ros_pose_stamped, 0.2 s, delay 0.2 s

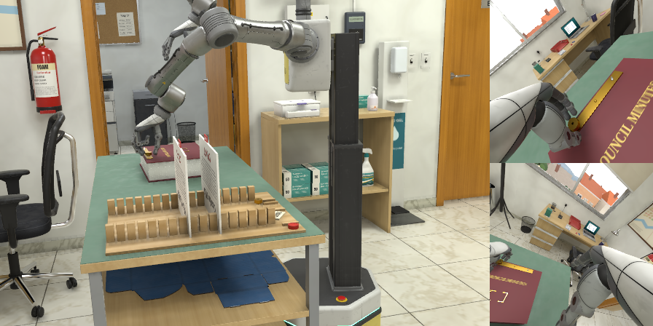R 557 76 1283, 0 0 -100, 100 0 0, 104, tips 9 -10 133, 25 112 135, 7 113 135, -11 113 131. L 658 341 949, 0 0 -100, -100 1 0, 31, tips 15 -27 134, 26 -75 135, 7 -74 135, -11 -44 71. Base. Camera 211 2231 1333, 5 -97 -23, -100 -4 -3
right_pose: {position: {x: 0.5572, y: 0.0764, z: 1.2833}, orientation: {x: -0.707, y: -0.707, z: 0.001, w: 0.000}}
right_gripper: {position: 0.1037}
right_thumb: {thumb_x: 0.0088, thumb_y: -0.0100, thumb_z: 0.1331}
right_index: {index_x: 0.0249, index_y: 0.1122, index_z: 0.1349}
right_middle: {middle_x: 0.0065, middle_y: 0.1127, middle_z: 0.1353}
right_ring: {ring_x: -0.0114, ring_y: 0.1131, ring_z: 0.1313}
left_pose: {position: {x: 0.6579, y: 0.3412, z: 0.9488}, orientation: {x: -0.704, y: 0.710, z: 0.000, w: 0.001}}
left_gripper: {position: 0.0313}
left_thumb: {thumb_x: 0.0147, thumb_y: -0.0271, thumb_z: 0.1340}
left_index: {index_x: 0.0256, index_y: -0.0748, index_z: 0.1350}
left_middle: {middle_x: 0.0066, middle_y: -0.0743, middle_z: 0.1351}
left_ring: {ring_x: -0.0111, ring_y: -0.0437, ring_z: 0.0706}
base: {forward: 0.0000, left: 0.0000, turn_left: 0.000}

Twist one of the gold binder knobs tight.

right_pose: {position: {x: 0.5569, y: 0.0764, z: 1.2834}, orientation: {x: -0.707, y: -0.707, z: 0.001, w: 0.000}}
left_pose: {position: {x: 0.6581, y: 0.3419, z: 0.9475}, orientation: {x: -0.831, y: 0.556, z: 0.000, w: 0.000}}
left_gripper: {position: 0.0310}
left_thumb: {thumb_x: 0.0149, thumb_y: -0.0272, thumb_z: 0.1340}
left_index: {index_x: 0.0256, index_y: -0.0740, index_z: 0.1350}
left_middle: {middle_x: 0.0067, middle_y: -0.0748, middle_z: 0.1352}
left_ring: {ring_x: -0.0111, ring_y: -0.0437, ring_z: 0.0708}
base: {forward: 0.0001, left: 0.0001, turn_left: 0.000}
